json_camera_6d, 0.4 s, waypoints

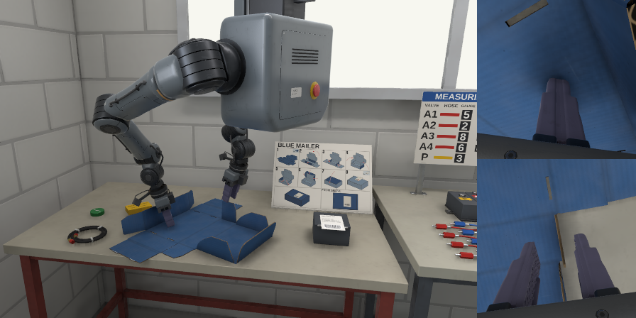R -35 146 1368, -25 87 41, 57 -21 79, 38. L -261 244 1344, 25 91 32, -28 -25 93, 0. Base. Camera 599, 0 -97 -26
{"right": {"position": [-0.035, 0.146, 1.368], "rotation": [-0.780, -0.437, 0.448, 0.573, -0.211, 0.792], "gripper": 0.038}, "left": {"position": [-0.261, 0.244, 1.344], "rotation": [-0.926, 0.322, -0.195, -0.281, -0.248, 0.927], "gripper": 0.000}, "base": [0.000, 0.000, 0.000]}

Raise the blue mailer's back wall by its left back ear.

{"right": {"position": [-0.037, 0.179, 1.376], "rotation": [-0.737, -0.554, 0.387, 0.573, -0.209, 0.792], "gripper": 0.034}, "left": {"position": [-0.260, 0.255, 1.342], "rotation": [-0.926, 0.321, -0.198, -0.284, -0.250, 0.926], "gripper": 0.000}, "base": [0.000, 0.000, 0.000]}
